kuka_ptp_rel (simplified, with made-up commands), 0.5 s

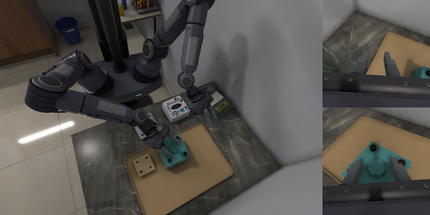R joints -3 59 33 101 40 -25 96, 556 127 99, 59 56 -58, 69 -73 0, 60. L joints 15 18 13 126 55 -42 125, 510 328 169, 72 38 -57, 47 -88 0, 32. Torso joints 436. Base. Camera 728 -28 818, -47 21 -86, 33 94 5

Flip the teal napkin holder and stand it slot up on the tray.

R: PTP_REL {A1 0.64, A2 1.57, A3 0.39, A4 -0.21, A5 -1.70, A6 -0.76, A7 0.46}
R: GRIP(22.3)
